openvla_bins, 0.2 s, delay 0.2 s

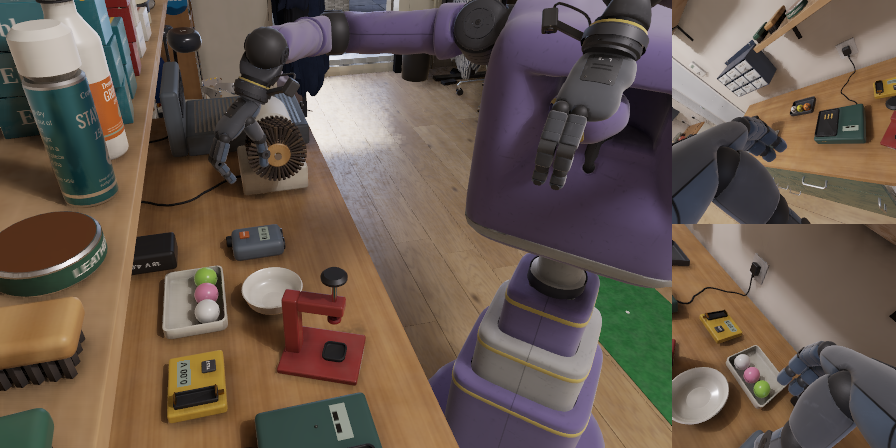R -158 -101 900, 18 83 52, -83 41 -37, 52, tips 17 8 106, 26 76 107, 7 76 107. L 262 -80 597, 1 81 58, 52 -50 69, 83, tips 17 11 104, 26 -92 107, 7 -92 107. Camera 669, 0 -81 -58

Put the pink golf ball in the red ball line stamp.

109 161 129 126 154 134 179 128 128 128 128 128 128 128 128 128 128 128 128 128 128 128 255 128 128 128 128 128 128 128 128 128
